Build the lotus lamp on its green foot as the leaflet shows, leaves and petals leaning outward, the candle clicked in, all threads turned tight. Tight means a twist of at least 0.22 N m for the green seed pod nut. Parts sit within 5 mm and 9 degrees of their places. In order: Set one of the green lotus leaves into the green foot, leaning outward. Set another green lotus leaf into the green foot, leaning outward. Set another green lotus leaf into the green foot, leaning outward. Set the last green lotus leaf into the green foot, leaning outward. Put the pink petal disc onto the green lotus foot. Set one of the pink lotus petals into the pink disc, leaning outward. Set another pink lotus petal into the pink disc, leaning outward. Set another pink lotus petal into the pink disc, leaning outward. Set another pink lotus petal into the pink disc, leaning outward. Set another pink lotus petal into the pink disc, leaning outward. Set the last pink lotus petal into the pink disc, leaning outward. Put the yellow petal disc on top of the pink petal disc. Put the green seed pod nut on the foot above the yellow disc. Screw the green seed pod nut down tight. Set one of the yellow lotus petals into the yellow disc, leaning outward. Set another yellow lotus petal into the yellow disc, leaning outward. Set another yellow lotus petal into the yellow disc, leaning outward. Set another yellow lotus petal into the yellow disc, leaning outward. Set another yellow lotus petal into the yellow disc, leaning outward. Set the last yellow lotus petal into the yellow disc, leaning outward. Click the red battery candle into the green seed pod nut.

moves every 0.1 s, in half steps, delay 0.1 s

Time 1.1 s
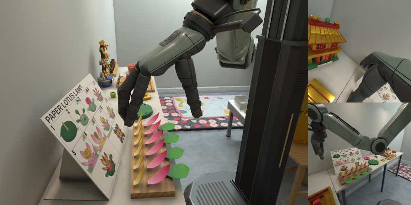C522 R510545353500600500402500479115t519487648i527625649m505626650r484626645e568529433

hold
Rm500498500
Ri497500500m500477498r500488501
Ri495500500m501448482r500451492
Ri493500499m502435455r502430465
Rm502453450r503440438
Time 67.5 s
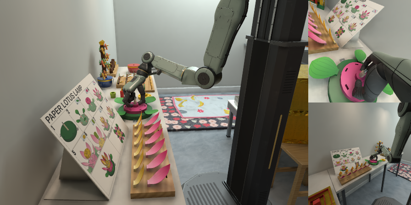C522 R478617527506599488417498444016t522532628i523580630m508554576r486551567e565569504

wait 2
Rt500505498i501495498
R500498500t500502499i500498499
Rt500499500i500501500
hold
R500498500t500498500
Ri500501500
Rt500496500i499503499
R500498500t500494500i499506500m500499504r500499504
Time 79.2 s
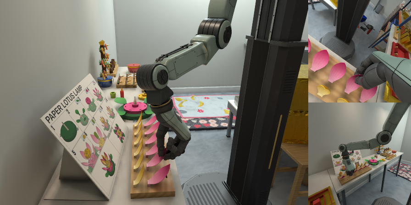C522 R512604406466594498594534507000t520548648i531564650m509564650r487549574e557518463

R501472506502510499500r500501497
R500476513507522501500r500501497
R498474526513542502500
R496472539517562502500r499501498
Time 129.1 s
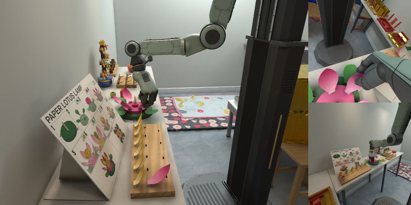C522 R493604506481595523562530427000t519546649i530565649m509563650r486551571e563524495

R501498502t500495500i500505500m500505500
R500496500t500490500i500508501m500513500r500499504
R501490497t500492500m499511500r500499506
R504482495t500496500i500505500r500499506
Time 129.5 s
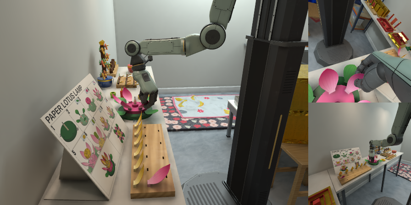C522 R493603506481595523562530427013t519539649i530571650m509572650r486550573e563524495

R505466493m500501500r500499505
R506454490t500501500i500501500
R508450485
R512452476500498500500
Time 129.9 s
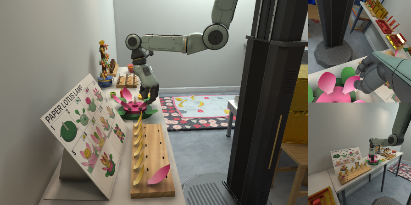C522 R494595505481595523562530428019t519537649i531575650m509575650r486549579e566524494

R515460451500490500500r500500501
R517470425499484503500
R520478406500478504500
R522482393500474504500
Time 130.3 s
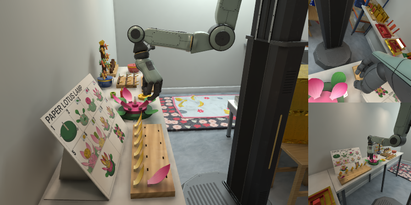C522 R497587492478595522568531433018t519538649i531575650m509575650r486549580e571525492

R523484386499474503500
R521484387498474501500
R521484387498474501500
R521484387496474502500
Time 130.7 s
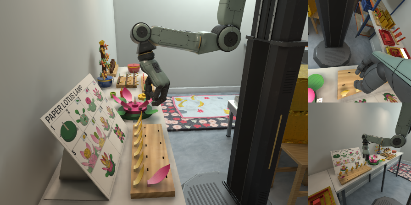C522 R502583467472594518579533448018t519538649i531575650m509575650r486549580e574525490

R523484386496472502500
R523484386496472502500
R521484387496472502500
R520484385496472500500
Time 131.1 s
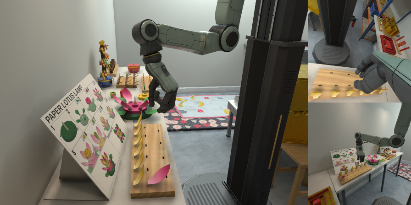C522 R507579442467594511587535465018t519538649i531575650m509575650r486549580e571525486

R520484385497474499500
R520484385498474501500
R520484385497472499500
R521482387499472498500
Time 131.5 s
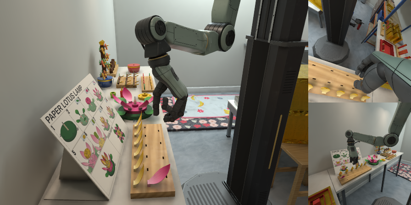C522 R512576417464593504592536484018t519538649i531575650m509575650r486549580e565523476

R520482389501472497500
R519484395501474497500
R514488420501480497500
R509492448501486497500
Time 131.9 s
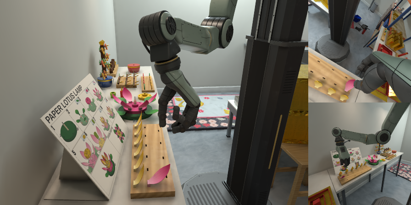C522 R516572393465594499594535503018t519538649i531575650m509575650r486549580e558517459

R503496476
hold
hold
hold
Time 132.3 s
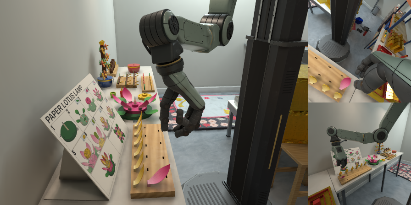C522 R517572388466594498594534507018t519538649i531575650m509575650r486549580e556514453

R500500500
R500504500
R500514500e500516500
R500530500e500534500
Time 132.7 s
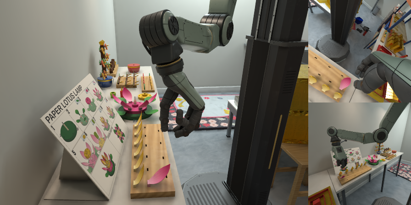C522 R517572388466594497594534507018t519538649i531575650m509575650r486549580e556514454

R500542500e500544500
R500552500e501544502
R500550500e501542502
R500544500e500540500
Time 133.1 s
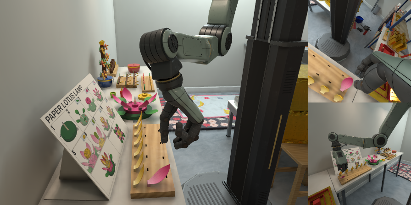C522 R517583389466594497594534507018t519538649i531575650m509575650r486549580e556523454

R500538500e500540500
R500540500e501540502
R500540500e501540502
R500536500e500540500
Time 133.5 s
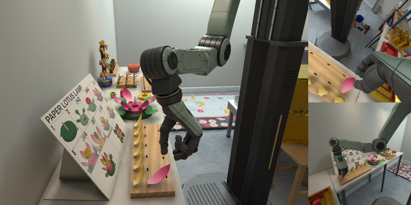C522 R517592388466594497594534507018t519538649i531575650m509575650r486549580e556532454

R500528500e500540500
R500514500e500526500
hold
hold
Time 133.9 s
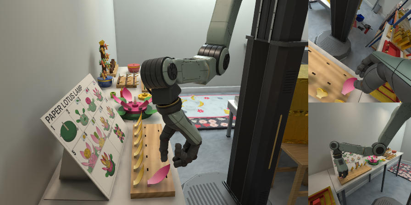C522 R517596388466594497594534507018t519538649i531575650m509575650r486549580e556540453

hold
hold
R493522499t500501500i500498500m499498500
R487544500t500505500i500495500m499495500
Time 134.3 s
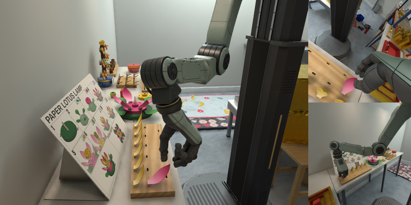C522 R517597388466594497594534507018t519538649i531574650m509575650r486549580e556539453

R487544500502498499500i500494500m500494500
R490534498t500505500i500494500m500494500
R495518498t500505500i500494500m500494500
Rt500504500i500494500m500494500
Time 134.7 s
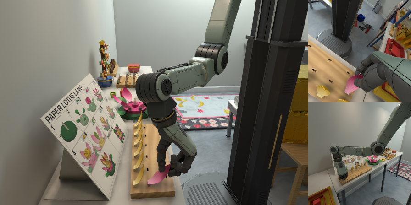C522 R514606388467594498594533508006t519543649i531568650m508568650r486549580e554538452

Rt500504500i500495500m500495500
Rt500505500
Rt500502499i500498499m500498499
Rt501506498i499496498m500497498r500500498
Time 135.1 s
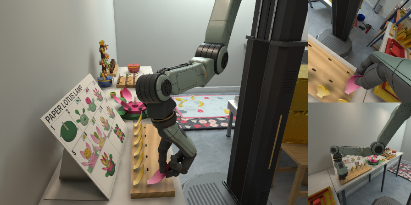C522 R514606388467594498594533508000t519546649i531563651m508564651r486549580e554538452

Rt501507497i499495498m500496497r500500496
Ri499496499
R500494500t501508498m499496498r500500496
R500486500r500500497
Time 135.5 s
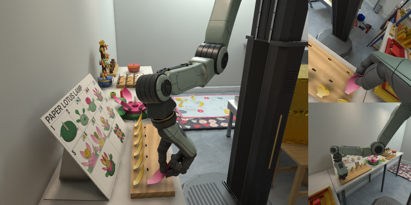C522 R514606388467594498594533508000t519547648i531562650m509563650r486549576e554538452

R500478500r500500497
R501474502500502500500i499496498r500501497
R503476510501508502500
R504482520505518504500r500501497
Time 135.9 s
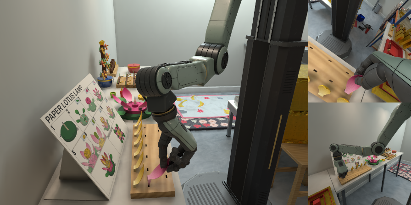C522 R514601389466594498594534507000t519547649i531562650m508563650r486549572e554539452

R507484544508540507500
R512484566509560509500r500501497
R513484584510574510500
R510486592511582512500
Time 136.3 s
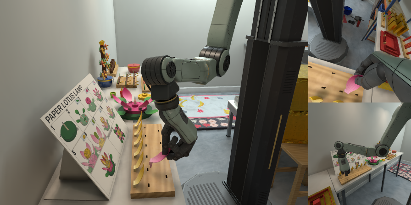C522 R516597400464592516589539476000t519547649i531563650m508563650r486551569e558543460

R505486595508586511500r500501499
R502486597508590511500
R498488598509592509500
R494488599511592508500
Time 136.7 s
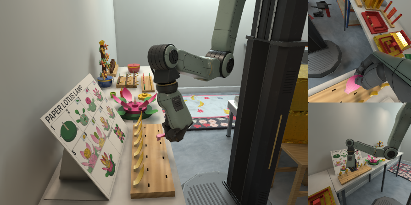C522 R518593423477588542553548430000t519547649i531563650m508563650r486552568e567548476

R489488599511590508500
R487490600510590506500
R486492601510590506500
R482492602511592508500
